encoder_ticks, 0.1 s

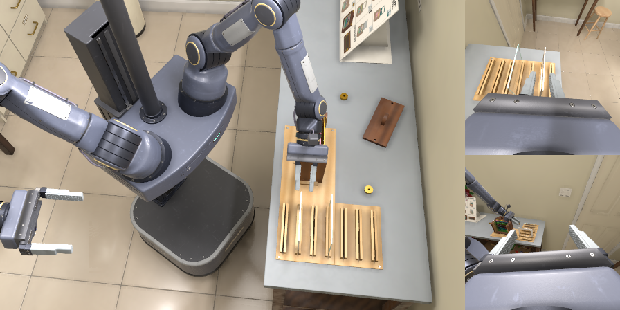R joints -7 -37 -57 98 35 88 78, 230 -433 1313, 78 59 -21, 62 -77 16, 110. L joints -16 42 -22 114 95 39 33, 506 49 979, 40 -69 -60, -86 -50 0, 28. Torso joints 580. Base. Camera 731 -474 2169, -33 36 -87, 80 60 -6
1963,1633,1404,3160,2444,3047,2935,110,1862,2520,1796,3341,3126,2497,2427,28,580,0,0,2048

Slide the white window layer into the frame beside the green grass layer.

1963,1633,1404,3159,2444,3047,2935,110,1858,2566,1815,3314,3171,2486,2402,28,580,0,0,2048
